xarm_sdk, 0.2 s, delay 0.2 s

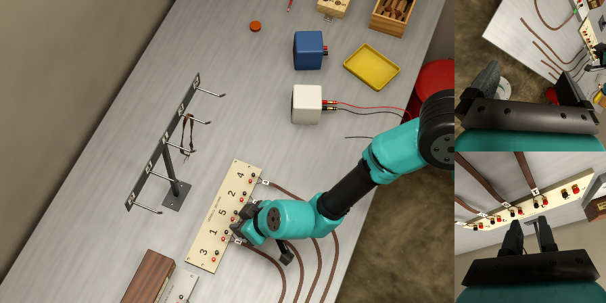R 627 -457 78, 49 -31 -81, 66 74 12, 28. L 552 -5 188, 42 -41 -81, -10 -90 41, 94. Camera 681 45 1439, -3 -46 -89, -99 12 -3
right.set_servo_cartesian([626.6, -457.0, 77.5, 171.8, 34.7, 133.7])
right.set_gripper_position(254)
left.set_servo_cartesian([552.5, -4.7, 188.4, 152.8, -25.0, 6.1])
left.set_gripper_position(850)

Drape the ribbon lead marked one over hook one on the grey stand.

right.set_servo_cartesian([637.9, -437.1, 40.0, 180.3, 36.0, 148.6])
left.set_servo_cartesian([552.6, -4.5, 188.4, 152.8, -25.0, 6.1])
